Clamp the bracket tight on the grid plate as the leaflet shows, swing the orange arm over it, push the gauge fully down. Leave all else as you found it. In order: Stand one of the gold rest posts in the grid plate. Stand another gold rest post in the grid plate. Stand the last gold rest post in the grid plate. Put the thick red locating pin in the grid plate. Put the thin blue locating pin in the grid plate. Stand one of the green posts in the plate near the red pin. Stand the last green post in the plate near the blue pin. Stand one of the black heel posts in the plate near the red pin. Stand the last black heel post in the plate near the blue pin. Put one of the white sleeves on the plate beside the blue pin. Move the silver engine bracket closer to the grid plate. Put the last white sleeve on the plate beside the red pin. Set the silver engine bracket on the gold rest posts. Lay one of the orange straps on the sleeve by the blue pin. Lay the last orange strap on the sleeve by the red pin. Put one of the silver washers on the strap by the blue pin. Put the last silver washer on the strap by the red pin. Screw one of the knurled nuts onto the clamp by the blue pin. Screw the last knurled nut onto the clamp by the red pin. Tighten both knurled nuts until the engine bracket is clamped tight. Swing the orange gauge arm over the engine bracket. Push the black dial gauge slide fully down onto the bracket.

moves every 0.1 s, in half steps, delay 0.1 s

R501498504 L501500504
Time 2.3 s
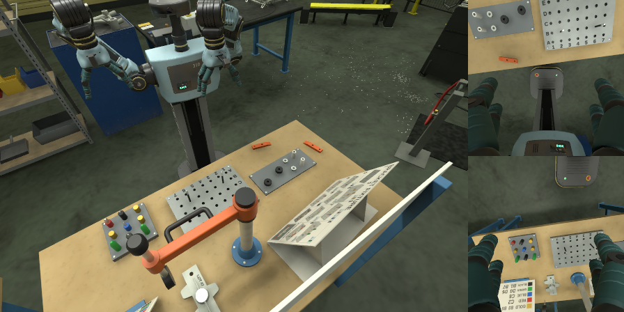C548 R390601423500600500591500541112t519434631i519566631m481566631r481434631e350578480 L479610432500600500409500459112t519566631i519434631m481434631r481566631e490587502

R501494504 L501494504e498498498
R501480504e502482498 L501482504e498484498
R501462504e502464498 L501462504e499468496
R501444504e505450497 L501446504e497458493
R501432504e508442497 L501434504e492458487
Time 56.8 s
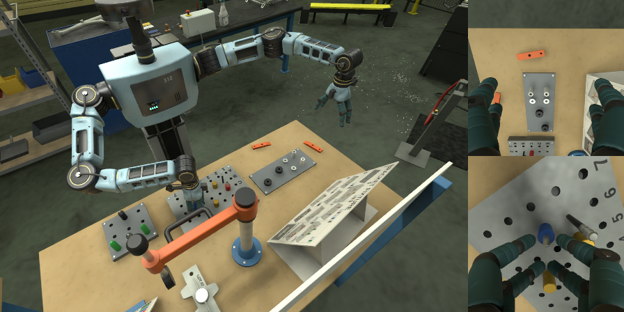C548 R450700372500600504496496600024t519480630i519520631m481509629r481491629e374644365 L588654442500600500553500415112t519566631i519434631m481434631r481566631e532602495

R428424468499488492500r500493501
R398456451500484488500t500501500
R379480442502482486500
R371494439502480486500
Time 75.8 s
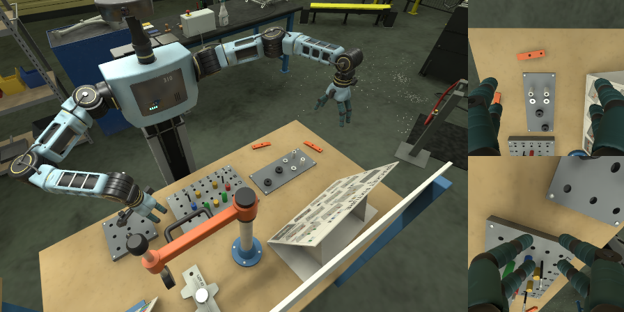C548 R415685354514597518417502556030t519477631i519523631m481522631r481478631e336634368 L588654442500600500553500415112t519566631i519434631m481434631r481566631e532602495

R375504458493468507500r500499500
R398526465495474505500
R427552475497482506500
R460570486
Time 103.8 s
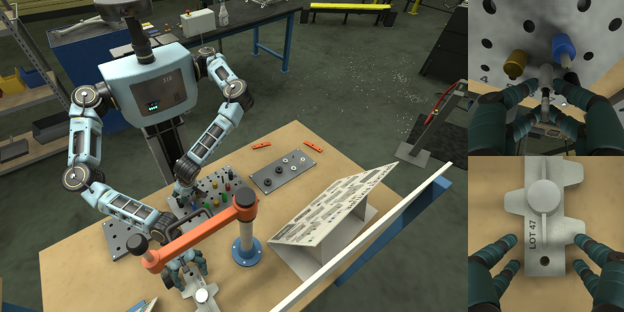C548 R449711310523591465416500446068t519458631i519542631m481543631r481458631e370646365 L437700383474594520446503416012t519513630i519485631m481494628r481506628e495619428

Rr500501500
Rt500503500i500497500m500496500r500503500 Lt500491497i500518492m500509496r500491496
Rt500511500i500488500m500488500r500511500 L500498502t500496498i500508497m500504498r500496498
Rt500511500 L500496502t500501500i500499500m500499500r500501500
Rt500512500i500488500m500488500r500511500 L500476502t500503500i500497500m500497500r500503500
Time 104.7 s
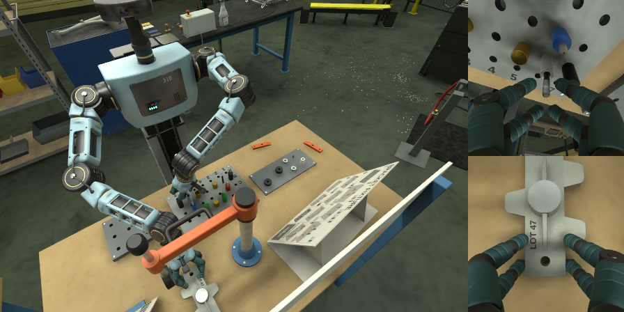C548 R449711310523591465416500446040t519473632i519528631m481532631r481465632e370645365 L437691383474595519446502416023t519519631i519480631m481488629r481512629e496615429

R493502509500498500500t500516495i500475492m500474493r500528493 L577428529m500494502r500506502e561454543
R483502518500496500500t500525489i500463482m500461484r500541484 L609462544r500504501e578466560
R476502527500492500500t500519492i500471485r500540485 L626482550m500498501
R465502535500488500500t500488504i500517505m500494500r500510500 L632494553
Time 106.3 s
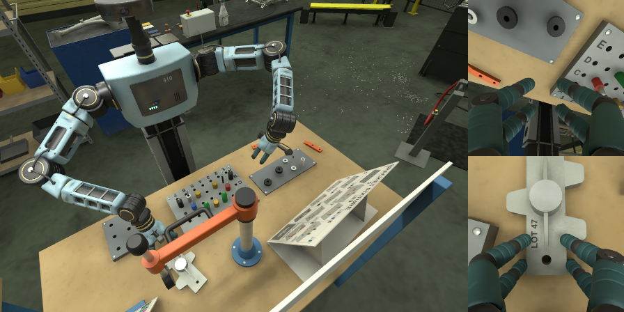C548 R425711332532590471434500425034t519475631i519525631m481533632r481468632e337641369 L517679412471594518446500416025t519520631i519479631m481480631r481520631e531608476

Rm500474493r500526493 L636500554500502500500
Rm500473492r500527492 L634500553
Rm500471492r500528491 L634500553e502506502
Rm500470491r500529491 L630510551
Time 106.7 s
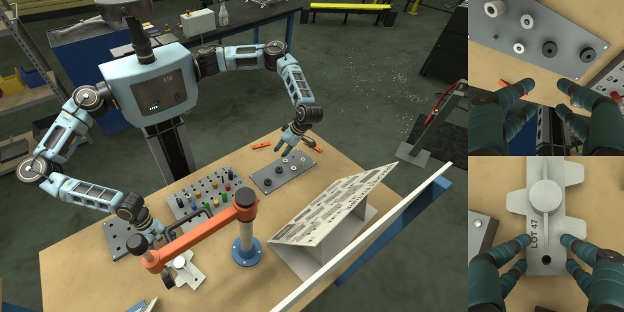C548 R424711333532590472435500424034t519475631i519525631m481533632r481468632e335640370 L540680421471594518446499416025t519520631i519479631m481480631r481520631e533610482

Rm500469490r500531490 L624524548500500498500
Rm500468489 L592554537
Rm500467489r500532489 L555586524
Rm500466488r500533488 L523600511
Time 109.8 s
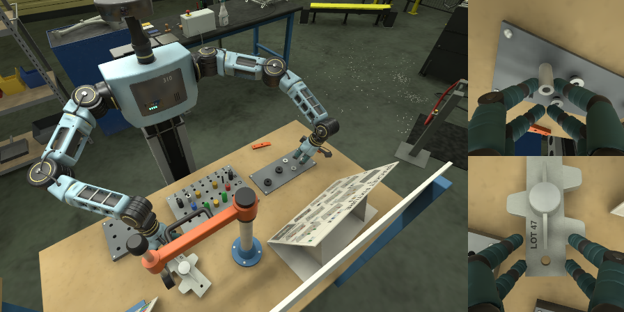C548 R431701325517597485435500424053t519465631i519534631m481532631r481468631e349639364 L560704428471594519446500416012t519514631i519486631m481494628r481507628e531623473

R531518478m500471490r500529490
R516526490503500507500m500472490 L495496503
R507522495m500472491r500528491 L495488503
Rm500473491 L496478501
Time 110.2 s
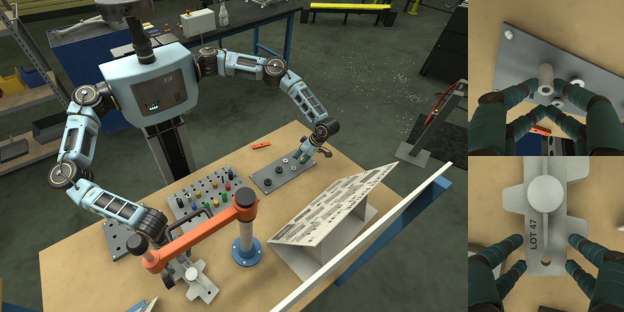C548 R437704321509599492435500424053t519465631i519534631m481532631r481468631e364639362 L561704428471594518446500416012t519514630i519486631m481495628r481506628e531623474

Rr500527491 L498462502
Rm500473492 L496446501
R498498502m500474492 L490430501
Rr500526492 L480416497
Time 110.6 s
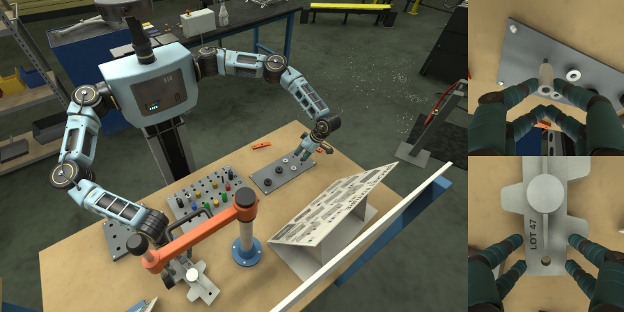C548 R437705321509599491435500424053t519465631i519534631m481532631r481468631e365640363 L560698428472594518446500416012t519514630i519486631m481495628r481506628e532620475

Rm500475493 L461408490e503452525
Rr500525492 L437406485
Ri500501501m500476493r500525493 L410420477502492502500
Rr500524493 L389438474502486502500
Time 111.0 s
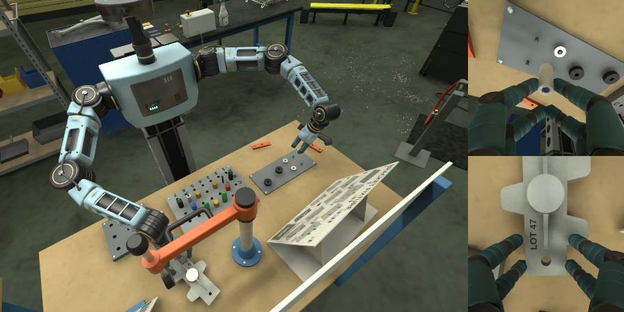C548 R437705321509599491434500424053t519465631i519535631m481532631r481468631e365640363 L553683426472594518446500416012t519514630i519486631m481495628r481506628e533613481

Rm500476494 L375462468500482502500
Rm500477494 L367478467500480502500
Rr500523494 L363488466500482502500
Rm500477494 L363492466500482502500e498490486
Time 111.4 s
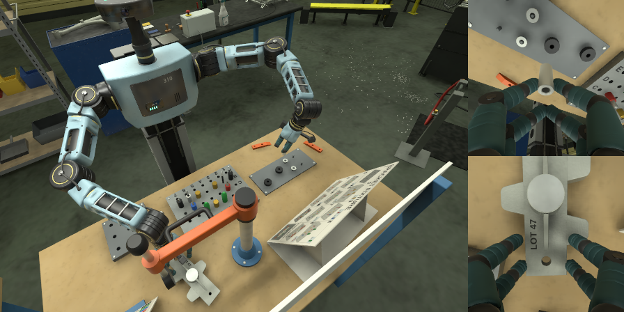C548 R437705321509599491435500424054t519465631i519535631m481532631r481468631e365640363 L533677421471594515455500411012t519514630i519486631m481495628r481506628e533609486

Rm500478494r500522494 L363494466500484502500e496484473
Rm500478495 L363494466500484502500
Rr500521495 L363494466500486502500
Rm500479495 L363494466499484504500
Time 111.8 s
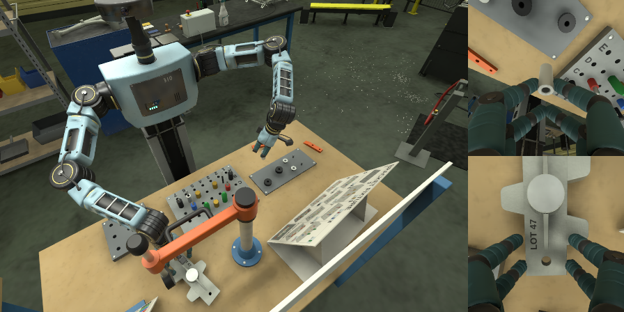C548 R437705321509599491435500424054t519465631i519535631m481533631r481468631e365640363 L511676415470594513463500407012t519514630i519486631m481495628r481506628e532606483

Rr500520495 L363494466499484504500
L363494466499484504500
Rm500480495r500519495 L369494467500486502500e479484432
Rr500519496 L379496469500486502500e475482432
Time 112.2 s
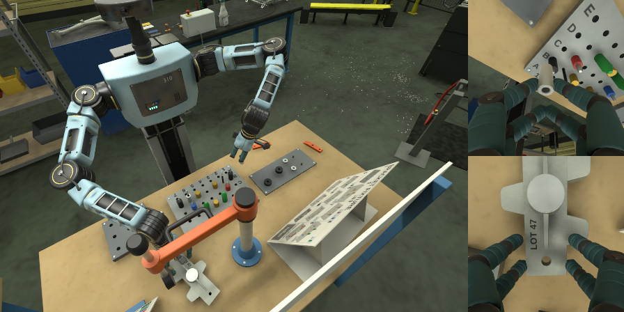C548 R437705321509599491435500424054t519465631i519535631m481533631r481468631e365640363 L488675408468594510471500404012t519514630i519486631m481495628r481506628e531605475

Rr500518496 L399506473500488502500
Rm500481495 L418518480500490502500
Rm500481496r500517496 L447530490
Rr500517497 L470534496
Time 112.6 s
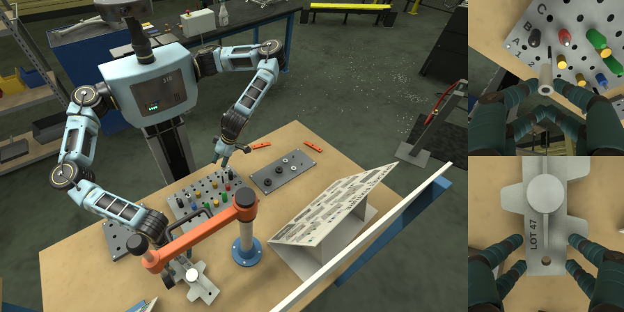C548 R437705321510599491435500424053t519465631i519535631m481533631r481468631e365640363 L472676404467594509477501403012t519514630i519486631m481495628r481506628e527602464

Rm500482496r500516497 L488526500
hold
Rm500483496r500516497 L498504502
Rr500515497
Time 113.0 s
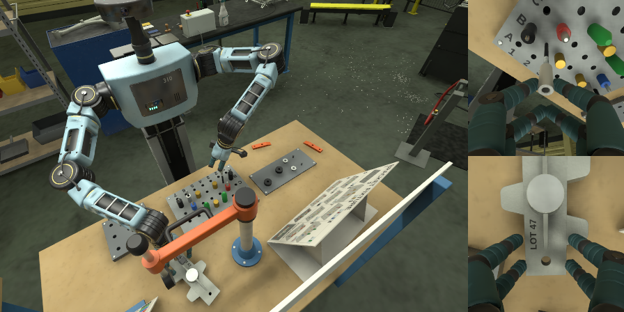C548 R437705321509599491435500424053t519465631i519534631m481532631r481467631e365640363 L470680403467594508478501403012t519514630i519486631m481495628r481506628e526604461

Rm500484496
hold
Rr500514497
Rm500485497
L501500504
Rm500486497r500513498
hold
Ri500502500m500487497r500512498
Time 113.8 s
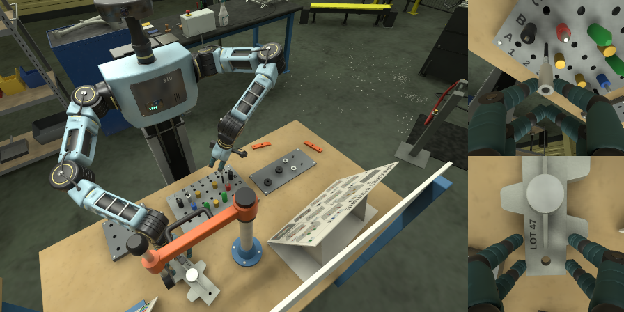C548 R437705321509599491435500424053t519465631i519534631m481532631r481467631e365640363 L470680403467594508478500402012t519514630i519486631m481495628r481506628e526604461

hold
Rr500512498
Rm500488498
Rr500511498
Rm500489498 L500500502
L500504502
Rm500490498r500510498 L498508502
L498510502
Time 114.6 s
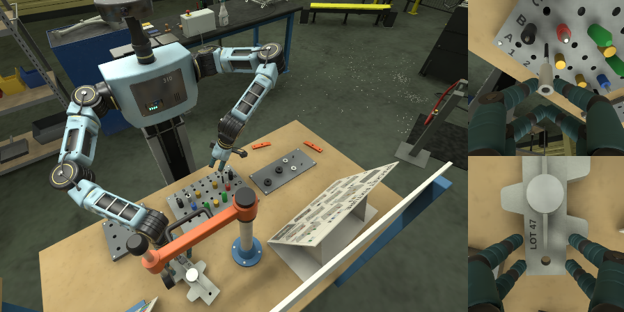C548 R437705321509599491435500424054t519465631i519535631m481533631r481467631e365640363 L470680403467594508478500402012t519514630i519486631m481495628r481506628e526604461

L500512502
Rm500491498r500509498 L500510502
hold
hold
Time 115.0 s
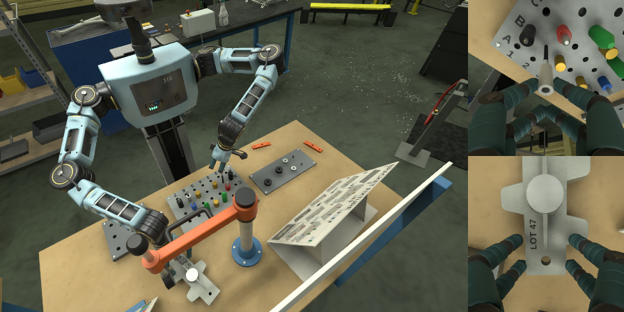C548 R437705321509599491435500424054t519465631i519535631m481533631r481467631e365640363 L470683403467594508478500402012t519514630i519486631m481495628r481506628e526605461

Rm500492499
Rr500508499
hold
Rm500493499 L499502504
Rr500507499 L499518504
L499538504
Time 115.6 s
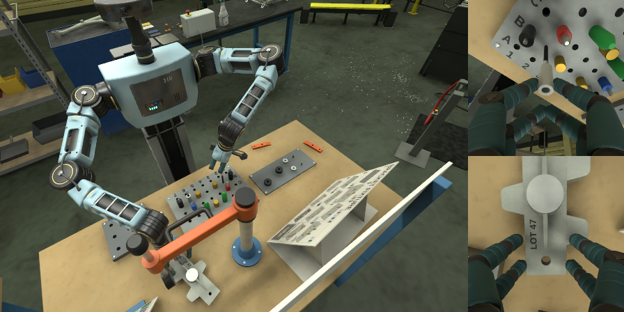C548 R437705321509599492435500424054t519465631i519536631m481533631r481467631e365640363 L470683403467594508478500402012t519514630i519486631m481495628r481506628e526605461

Ri500499500 L500554502
Rm500494499r500506499 L500562502
L500560502
Rm500500501r500500501 L500554502498500498500
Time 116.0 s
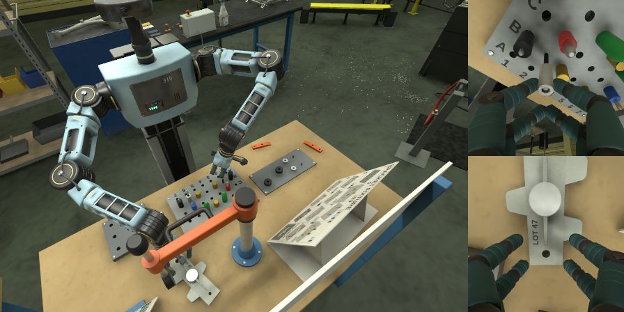C548 R437705321509599492435500424054t519465631i519535631m481529630r481471630e365640363 L470692403467594508478501403012t519514630i519486631m481495628r481506628e525609459

Rm500505501r500495501 L500542502
Rm500506501r500494501 L500532502
Rm500505500r500495500 L499518504
hold
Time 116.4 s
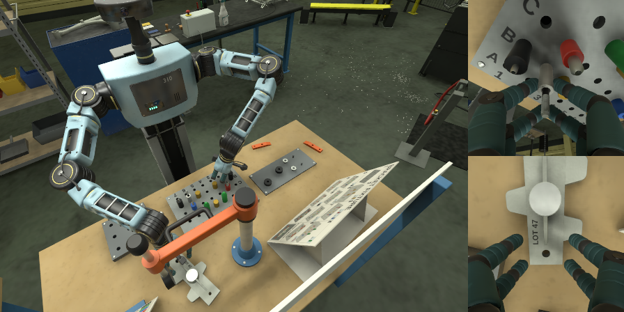C548 R437705321509599492435500424054t519465631i519535631m481532631r481468631e366640363 L470699403467594508478501403012t519514630i519486631m481495628r481506628e525613457

L500502502
hold
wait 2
R507494497498500498500t500512500i500488500m500488500r500512500
R514490490497500495500
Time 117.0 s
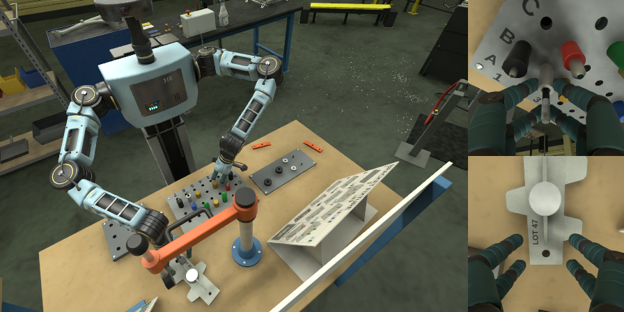C548 R437705321509599492435500424054t519465631i519535631m481535631r481465631e366640363 L470700403467594508478500403012t519514630i519486631m481495628r481506628e525614457

R525484481493500491500t500511500i500488500m500489500r500511500
R532480476490500488500t500508498i500487497m500487497r500513497
R536476471483500479500t500502500i500497500m500497500r500503500
R541476467478500473500t500509498i500486496m500486496r500513496
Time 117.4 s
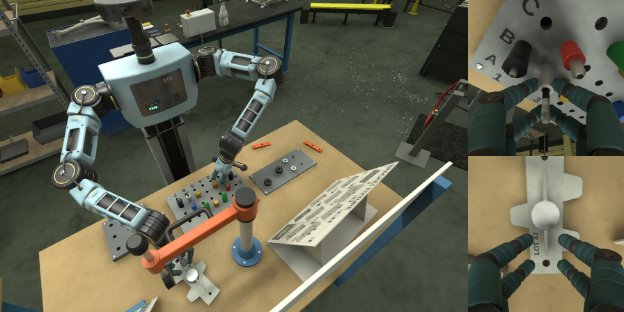C548 R442703317514598488434500424026t519479630i519520630m481521630r481480630e367639363 L470700403468594508478500403012t519514630i519486631m481495628r481506628e525613457

R546480460470500467500t500499501i500503501m500503501r500497501
R551488455469500465500r500497501
R551500457471500466500
R546510462474498468500
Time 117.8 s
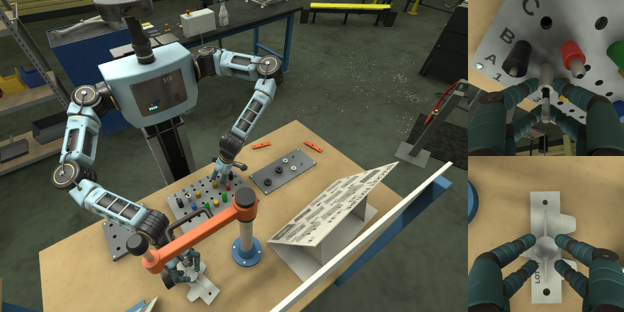C548 R449700311529592475434500425022t519480631i519518630m481518630r481482630e367640363 L470700403468594508478500403012t519514630i519486631m481495628r481506628e525613457

R534516473479498477500
R521514483484500484500
R509510491
hold
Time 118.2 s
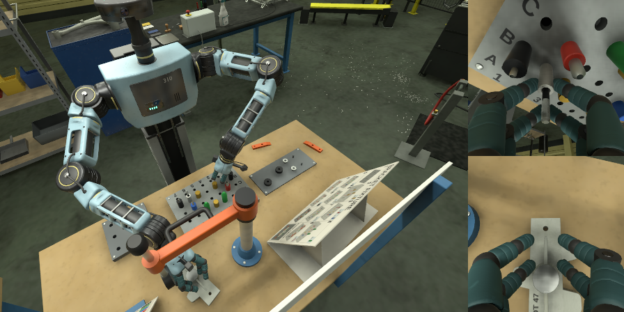C548 R456702304542583464435500424028t519479631i519522631m481522631r481479631e368643364 L470700403468594508478500403012t519514630i519486631m481495628r481506628e525613457

hold
hold
R499512504 L500498502t500491497i500515494m500508497r500492497
R499522504 L500492502t500497499i500505498m500503499r500497499
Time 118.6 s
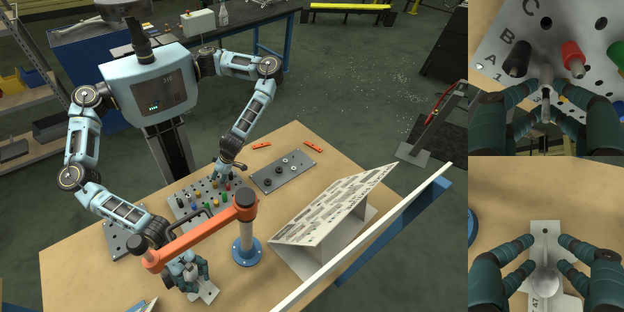C548 R456703304543582463435500424028t519479631i519522631m481522631r481478631e368644364 L470700403468594508478500403012t519514630i519486631m481495628r481506628e525613457

R499528504 L500472502t500501500i500499500m500499500r500501500
R499524504 L500446502t500503500i500497500m500497500r500503500e503468510
R497514504 L503416508t500505500i500495500m500495500r500505500
L514398518t500515500i500487500m500483502r500516502
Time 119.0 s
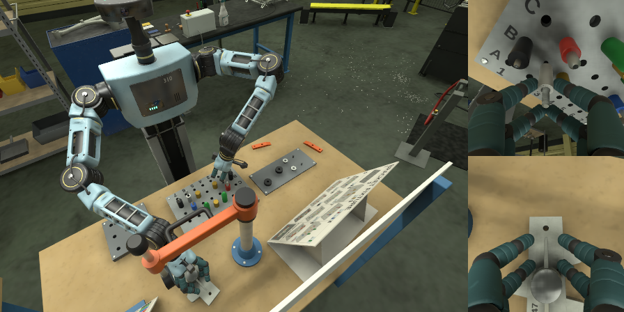C548 R457707304543582463435500424028t519479631i519522631m481522631r481478631e369645365 L470695403468594507478500402017t519516631i519483631m481492628r481508628e525611458

R491500505 L536406544499500494500t500512500i500489500m500482502r500517502
R486498510 L563428570498500486500t500508500r500515502
R473498518 L582448588497500481500i500497500m500491501r500509501
R462498525 L589456596497500481500m500495501r500505501
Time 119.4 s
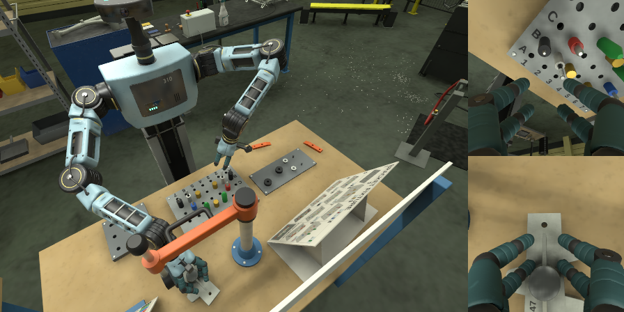C548 R455708304543582463435500424028t519479631i519522631m481522631r481478631e368646365 L475681409471595506478499402039t519528631i519473631m481477630r481523630e528603468

R452498524 L591460598499500482500e518496630
R450500523m500499500 L589458598499500480500
R451500521r500503499 L589460598499500480500r500501500
R451500521m500498500 L589460598499502480500
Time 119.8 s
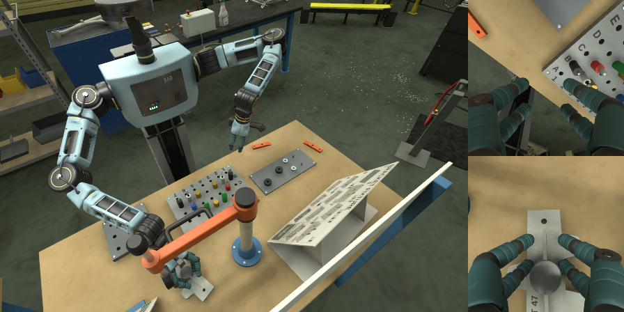C548 R448707308543582462435500424028t519479631i519522631m481523631r481476632e359645365 L493673426482598502479499402040t519528631i519472631m481473631r481527631e532602491

R455500520r500504499 L588462593499502480500
R459498518 L582464588501500482500
R470498514m500497499r500505499 L572470577500500484500
R479500509 L561474567500500486500
